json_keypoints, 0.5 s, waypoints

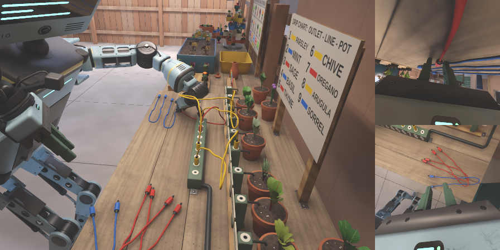R 403 -344 1066, 38 25 -89, 55 -83 1, 27. L 543 377 816, -43 56 -70, -79 -62 -1, 28. Base. Camera 691 -724 1370, -9 86 -50, 99 11 2
{"right": {"points": [356.5, -373.6, 1172.4, 389.6, -324.2, 1065.5, 415.8, -363.7, 1065.8]}, "left": {"points": [594.9, 309.9, 900.0, 524.1, 362.7, 815.4, 561.5, 392.0, 815.8]}, "base": [0.0, 0.0, 0.000]}

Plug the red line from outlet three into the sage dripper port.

{"left": {"points": [594.9, 310.3, 897.0, 535.4, 370.8, 811.6, 551.1, 383.1, 811.7]}, "base": [0.0, 0.2, 0.000]}
